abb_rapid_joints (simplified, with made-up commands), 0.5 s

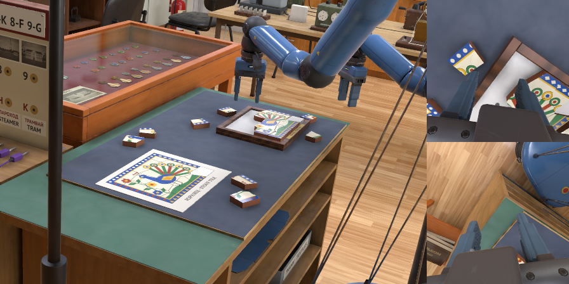R joints 0 -5 119 0 -114 116, 390 -218 75, 0 0 -100, -90 44 0, 55. L joints -15 27 77 0 -104 -32, 575 80 76, 0 -1 -100, -74 -68 1, 56. Torso joints 702. Base. Camera -669 1573 687, 63 -69 -37, -71 -70 10
T_ROB_R: MoveAbsJ [0.3,-5.1,119.4,0.0,-114.2,115.7], v10, fine, tool0;
T_ROB_R: g_MoveTo 54.7;
T_ROB_L: MoveAbsJ [-15.1,26.6,77.4,0.4,-104.0,-32.2], v10, fine, tool0;
T_ROB_L: g_MoveTo 55.9;
Set_torso [702.3];
Set_base [0.0,0.0,0.0];

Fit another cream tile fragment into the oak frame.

T_ROB_L: MoveAbsJ [0.2,24.8,80.1,0.0,-105.3,-89.3], v300, fine, tool0;
Set_base [-0.1,-0.1,0.0];
